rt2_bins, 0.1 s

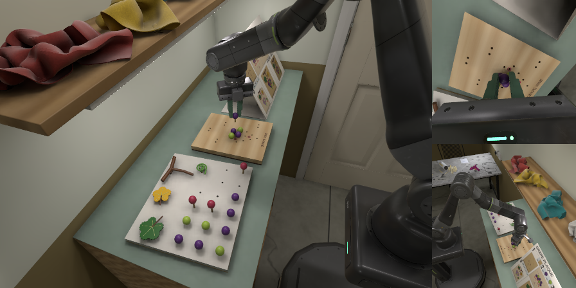R 568 -235 96, 0 0 -100, -85 -53 0, 19. Base. Camera 356 394 583, 31 -66 -69, -93 -37 -6

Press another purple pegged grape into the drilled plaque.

0 128 128 127 128 128 128 254 128 128 128
